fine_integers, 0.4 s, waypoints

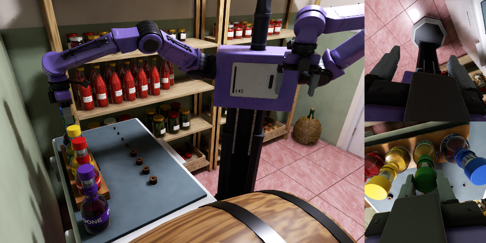R 392 -707 1097, 0 0 -100, -75 -66 0, 42. L 321 101 1239, 0 0 -100, 0 -100 0, 94. Base. Camera 1124 -124 1522, -87 -16 -47, -18 98 0
39166,-70739,109681,28641,-12910,-19,4181,32138,10149,123900,-31410,-9,6,9400,0,0,0

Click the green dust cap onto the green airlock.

39166,-70685,109942,28642,-12905,-8,5601,32094,10235,123868,-31420,-8,1,9400,17,0,-2
